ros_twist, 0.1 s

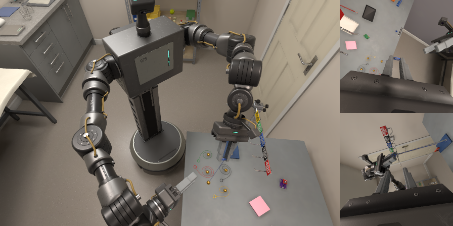R 674 -218 499, -7 99 -7, -4 -8 -100, 36. L 680 -82 498, 36 -47 -81, -52 -82 25, 18. Base. Camera 785 -365 1106, -49 33 -81, 58 81 -2

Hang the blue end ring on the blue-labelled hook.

right_twist: {linear: {x: 0.000, y: 0.000, z: 0.000}, angular: {x: 0.00, y: 0.00, z: 0.00}}
right_gripper: {position: 0.036}
left_twist: {linear: {x: -0.004, y: 0.061, z: 0.009}, angular: {x: -0.03, y: 0.24, z: 0.69}}
left_gripper: {position: 0.013}
cmd_vel: {linear: {x: 0.000, y: 0.000}, angular: {z: 0.00}}
